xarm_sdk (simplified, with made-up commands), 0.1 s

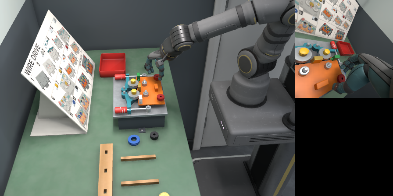R 409 -22 951, 0 1 -100, 54 -84 0, 40, tips 13 13 104, 20 65 105, 5 66 105. Base. Camera 507 832 1583, -6 -75 -66, -100 8 0
arm.set_servo_cartesian([408.5, -22.3, 950.6, -179.7, -0.1, 32.5])
arm.set_gripper_position(418)
arm.move_thumb(12.6, 13.2, 104.5)
arm.move_index(20.0, 65.2, 105.3)
arm.move_middle(5.4, 65.6, 105.0)
base.move(0.0, 0.0, 0.0)

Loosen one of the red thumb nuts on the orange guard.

arm.set_servo_cartesian([403.5, 32.9, 949.5, -180.0, -0.1, -6.1])
arm.set_gripper_position(420)
arm.move_thumb(12.5, 12.9, 104.5)
arm.move_index(19.9, 65.0, 105.3)
arm.move_middle(5.3, 65.0, 105.0)
base.move(0.0, 0.1, 0.0)
